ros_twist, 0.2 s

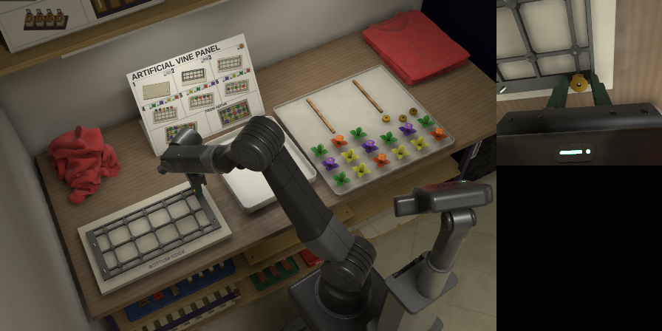R 580 186 45, 0 -1 -100, 99 -15 0, 35. Base. Camera -438 561 1520, 53 -30 -79, -55 -84 -5

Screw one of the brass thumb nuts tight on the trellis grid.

twist: {linear: {x: -0.001, y: -0.001, z: 0.001}, angular: {x: 0.00, y: 0.01, z: 2.12}}
gripper: {position: 0.035}
cmd_vel: {linear: {x: 0.000, y: 0.000}, angular: {z: 0.00}}
